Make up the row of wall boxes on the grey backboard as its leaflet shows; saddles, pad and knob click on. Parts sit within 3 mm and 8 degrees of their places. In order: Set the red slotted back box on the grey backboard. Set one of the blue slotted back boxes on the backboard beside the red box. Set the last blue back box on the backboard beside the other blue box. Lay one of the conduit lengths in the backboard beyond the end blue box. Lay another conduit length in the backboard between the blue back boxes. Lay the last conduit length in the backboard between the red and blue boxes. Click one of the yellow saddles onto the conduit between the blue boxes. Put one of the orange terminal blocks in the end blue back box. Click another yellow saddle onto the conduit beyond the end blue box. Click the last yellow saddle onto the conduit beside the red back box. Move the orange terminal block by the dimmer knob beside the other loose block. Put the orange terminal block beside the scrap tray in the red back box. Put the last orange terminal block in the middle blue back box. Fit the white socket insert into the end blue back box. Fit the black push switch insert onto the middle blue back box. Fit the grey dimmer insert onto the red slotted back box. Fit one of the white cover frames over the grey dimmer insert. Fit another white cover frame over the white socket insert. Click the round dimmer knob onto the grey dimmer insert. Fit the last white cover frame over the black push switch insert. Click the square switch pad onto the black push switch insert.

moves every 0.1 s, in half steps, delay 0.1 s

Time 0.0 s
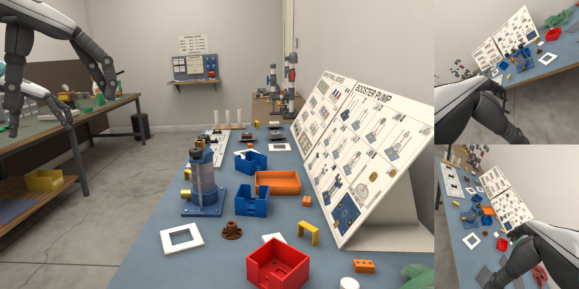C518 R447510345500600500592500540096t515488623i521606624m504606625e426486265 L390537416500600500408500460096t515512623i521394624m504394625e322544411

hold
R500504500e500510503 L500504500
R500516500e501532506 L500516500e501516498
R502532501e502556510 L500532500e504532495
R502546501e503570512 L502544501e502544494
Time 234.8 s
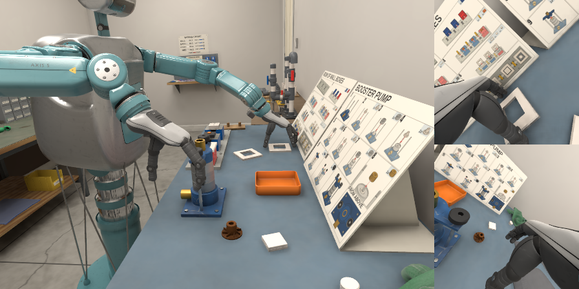C518 R475556375500600500593500462089t515495624i521599625m504599625e381500369 L555590511502600505401501512094t515508624i521398626m504399626e486521567

L500504500
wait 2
Lt500495500i500502500m501504500
hold
Lt500495500i500503500
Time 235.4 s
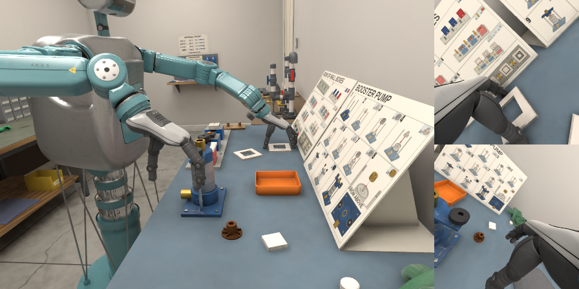C518 R475556375500600500593500462089t515495624i521599625m504599625e381500369 L554591511502600505401502512091t515506624i521400626m504400625e486522567

Lt500495500i500504500m500505500
Lt500494500m500505500
Lt500494500i500503499m500505500
Lt500494500i500503499m500505500
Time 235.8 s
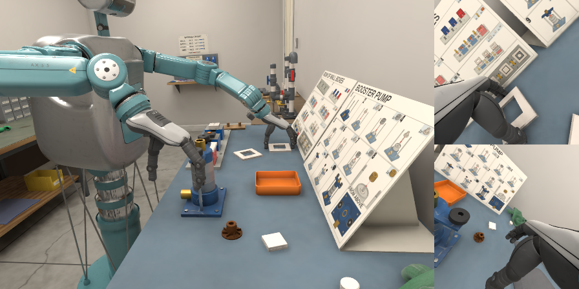C518 R475556375500600500593500462089t515495624i521599625m504599625e381500369 L554591511502600505401501512082t515502624i521404626m504404625e486522567

Lt500493500i500504499m500505500
Lt500498500i500501500m500501500
Lt501494501i500503501m500501500
Lt501491501i500505501m500502500
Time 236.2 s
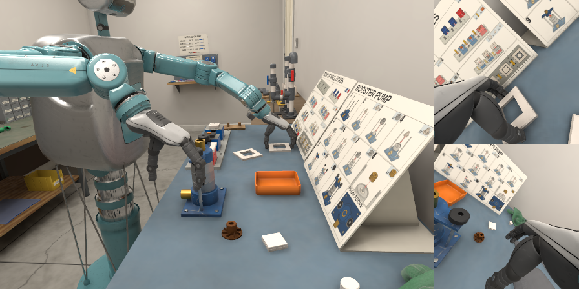C518 R475556375500600500593500462089t515495624i521599625m504599625e381500369 L554591511502600505401501512079t515500624i521406625m504406625e486522567

hold
Lt501490501i500505501m500503500
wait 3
L500482500
L494460501
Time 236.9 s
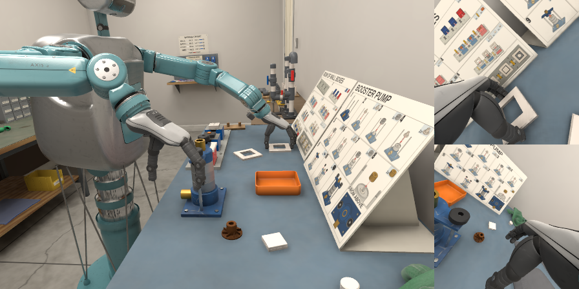C518 R475556375500600500593500462089t515495624i521599625m504599625e381500369 L554591511501600505401501512078t515499624i521407626m504406625e486521568

L482438503500502500500e506460531
Re500508500 L465430505e504454539
L447426506e500456548
L434428509e497460549
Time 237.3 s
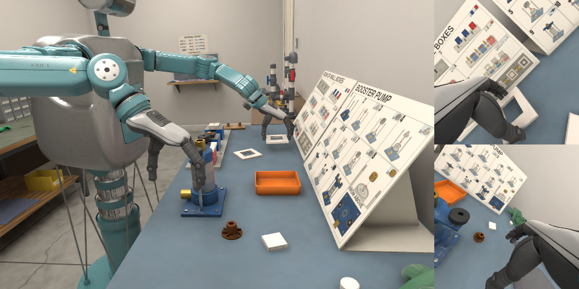C518 R475556375500600500593500462089t515495624i521599625m504599625e381501369 L551580512502600505401501513078t515499624i521406626m504406625e487515573

L437436508
L447446509
L462462506t499492500i500506500
L475476503
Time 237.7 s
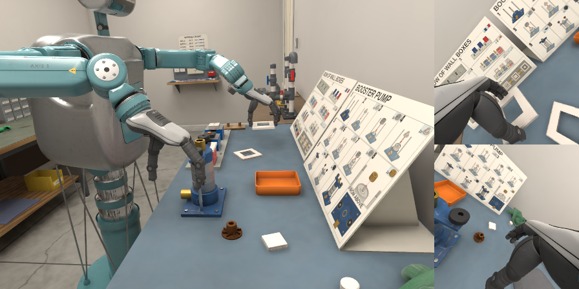C518 R475556375500600500593500462089t515495624i521599625m504599625e381501369 L537566514502600505401501513078t515499624i521406626m504406625e485507583

L487488500
hold
L500500500
hold
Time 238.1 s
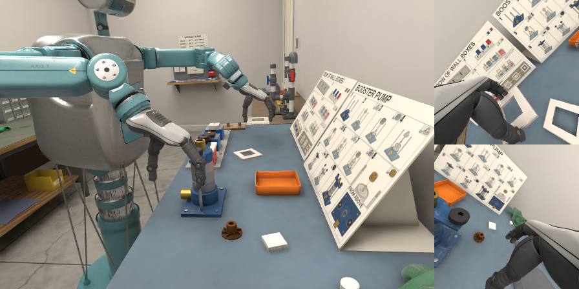C518 R475556375500600500593500462089t515495624i521599625m504599625e381501369 L535563514502600505401501513078t514499624i521407625m504406625e485506584

hold
B500497504
B499489516
B497478533
Lt501491501i500505501 B496467549
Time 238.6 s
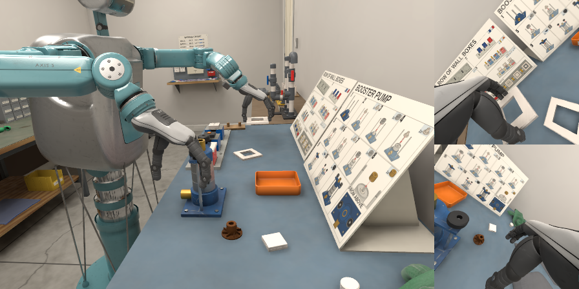C518 R481556375500600499594500467089t515495624i521599625m504599625e387501365 L533564517501600505400501508078t514499624i521407625m504406625e480506584

B495460560
B495456565
B495457564
B495461559
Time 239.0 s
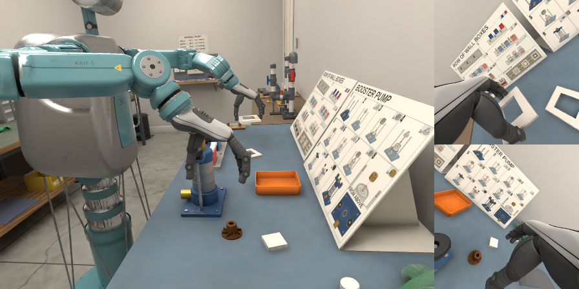C518 R500556377500600500599500486089t515495624i521599625m504599625e410501349 L524563526500600505401501489078t515499624i521406626m504406625e460506582

B496468548
B497478533
B499489516
hold
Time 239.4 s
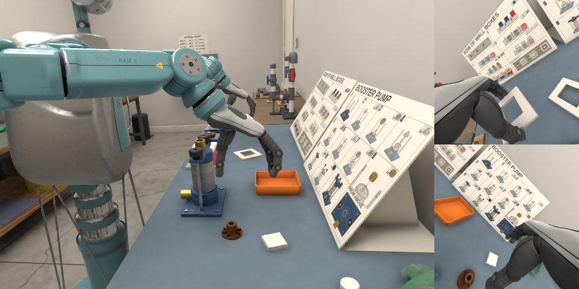C518 R511557379500600500600500497089t515495624i521599625m504599625e424501342 L519563530500600505402501478078t515499624i521406626m504406625e448506579

hold
hold
hold
hold
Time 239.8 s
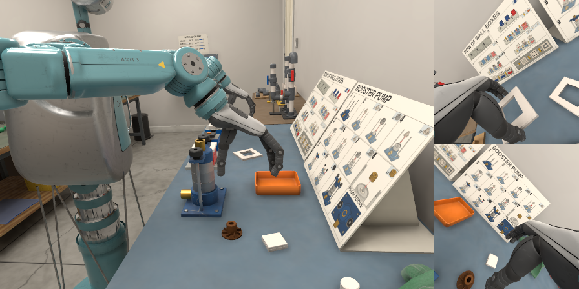C518 R511556380500600500600500496089t515495624i521599625m504599625e424501342 L519563531500600505402501479078t515499624i521406626m504406625e449506580

hold
L486498512500504500500
L467496525500510500500
L452494541500514500500
L439494551500518500500
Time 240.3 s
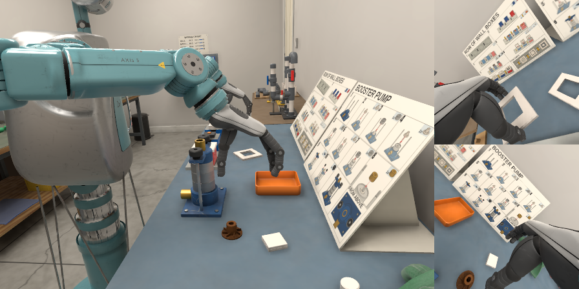C518 R511556380500600500600500496089t515495624i521599625m504599625e424501342 L513563535500600506401501485078t515499624i521406626m504406625e443506586

L428494558500522500500
L424494560499524502500
L431500555500522503500e415488558
L442506546500518503500
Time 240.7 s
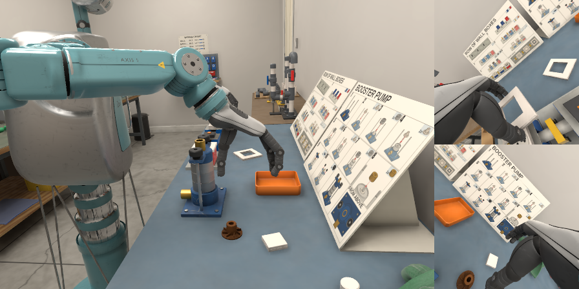C518 R511556380500600500600500496089t515495624i521599625m504599625e424501342 L498562547501600505400501501078t515499624i521406626m504406625e425504600

L461520533502514501500
L474534523500512500500
L486536512499510502500
L493532505499508502500
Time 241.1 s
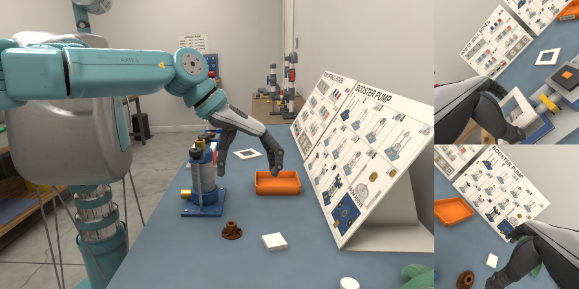C518 R511556380500600500600500496089t515495624i521599625m504599625e424501342 L491568552501600505401501510078t515499624i521406626m504406625e417506605

L499522502
L502514501
L502506501
hold
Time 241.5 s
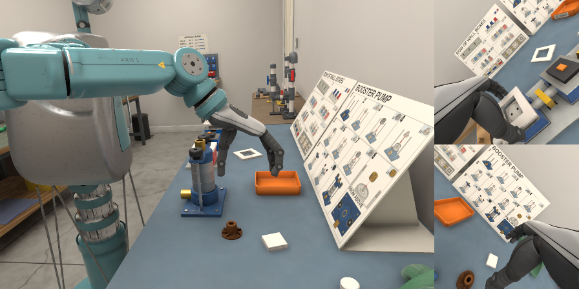C518 R511556380500600500600500496089t515495624i521599625m504599625e424501342 L491571553501600505401500512078t515499624i521406626m504406625e416507605

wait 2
L501502498
L501506498
L500510500
L500510500
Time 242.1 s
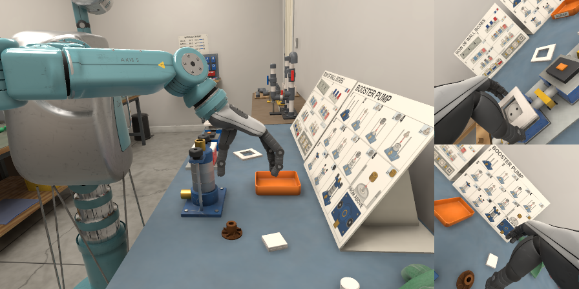C518 R511556380500600500600500496089t515495624i521599625m504599625e424501342 L492572552501600505401500512078t515499624i521406626m504406625e417508604

L500510500
L500510500
L500510500
L500510500
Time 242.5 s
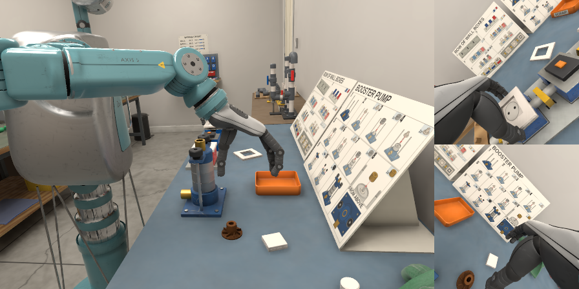C518 R511556380500600500600500496089t515495624i521599625m504599625e424501342 L491574552501600505401500512078t515499624i521406626m504406625e417509604

L500510500
L502508501
L502506501
hold
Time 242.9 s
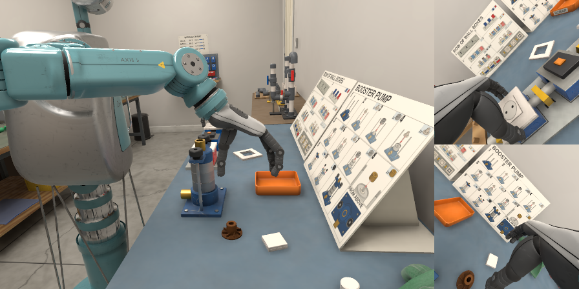C518 R511556380500600500600500496089t515495624i521599625m504599625e424501342 L492576553501600505401500512078t515499624i521406626m504406625e417510604

hold
L500500500t501494500i500504500
Lt500498500i500501500m500501500
L500498500t500501500i500499500m500499500
Lt500501500i500498500m500498500
Lt500502500i500498500m500498500
Lt500502500i500498500m500497500
Lt500505500i500496500m500496500
Li500498500m500497500
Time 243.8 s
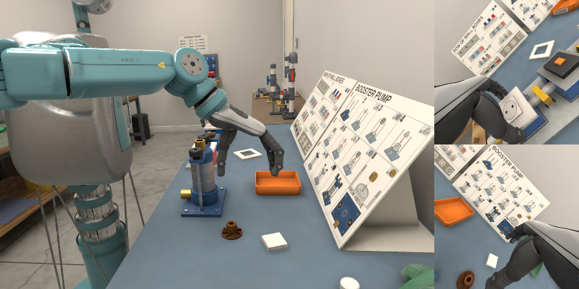C518 R511556380500600500600500496089t515495624i521599625m504599625e424501342 L492576553501600505401500512084t515502624i521403625m504403625e417510604

Li500499500
R507502498500504500500t500506500i500494500m500494500 L500490500500498500500
R519506492500510500500t500512500i500489500m500489500 L500474500
R536510488500518500500t500512500i500488500m500488500 L502458494500494500500t500499500
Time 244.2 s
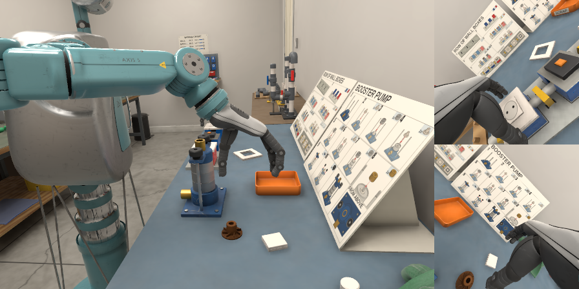C518 R512557379500600500600500493078t515500624i521593626m504594625e426501343 L492573553501600505401501511090t515506624i521402625m504401625e417509604

R551514482500526500500t500512500i500489500m500488500 L507450485500490500500e518476494
R562518478500532500500t500512500i500488500m500488500 L518456471500488500500i500499500
R568520473500536500500t500501500i500497500m500496500 L528468456500486500500
R568520470498538499500t500504500i500498500m500499500 L538482440500484500500
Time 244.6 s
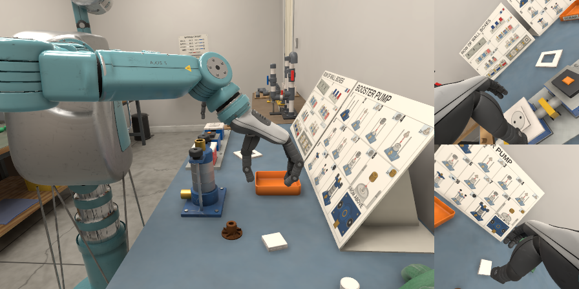C518 R524560374499600500596501472052t515513624i521580626m504580625e437503345 L495564547501600505400501503089t515505624i521401625m504401625e424505601

R566522463498538499500t501500500i500498500m500498500 L546490427500480500500
R561522456498538499500t500504500i500495500m500495500 L550494415500478500500e593500429
R554522449500538500500t500504500i500495500 L553494412500478500500
R543522440498538499500t500504500m500496500 L552494413500478500500
